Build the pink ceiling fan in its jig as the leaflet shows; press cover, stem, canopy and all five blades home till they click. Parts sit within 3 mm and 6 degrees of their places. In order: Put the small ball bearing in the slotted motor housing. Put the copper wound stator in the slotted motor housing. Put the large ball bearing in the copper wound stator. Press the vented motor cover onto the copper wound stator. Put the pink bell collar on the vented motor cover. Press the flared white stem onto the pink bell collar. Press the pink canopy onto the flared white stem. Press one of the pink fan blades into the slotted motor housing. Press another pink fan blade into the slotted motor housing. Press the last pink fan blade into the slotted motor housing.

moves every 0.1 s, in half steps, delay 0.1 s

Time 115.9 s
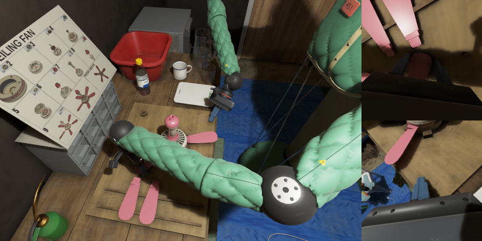C550 R531693406453570447425500566000e541598545 L454692340512598488430517570054e553607286

L501502499500500500490
L503502500500500500490
L501500501500500500490
hold
hold
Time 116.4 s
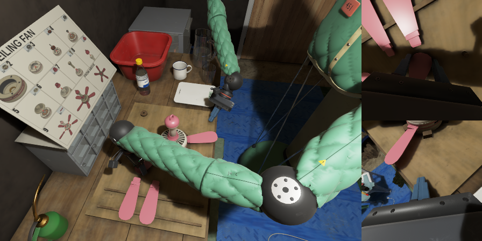C550 R531693406453570447425500566000e541598545 L454692340512598488431517570054e553607286

L501502499
hold
hold
hold
L504496504
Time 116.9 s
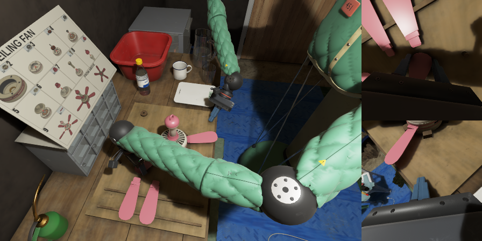C550 R531693406453570447425500566000e541598545 L454692340512598488430517570054e553607286

L509492508
L510494510
L514500511
L514502514
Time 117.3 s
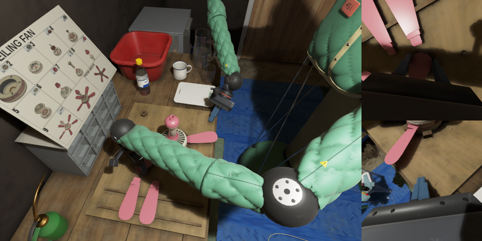C550 R531693406453570447425500566000e541598545 L454690340511598487430517569054e553607285

hold
R501528501
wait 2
L507504507
L501504501
L497502497
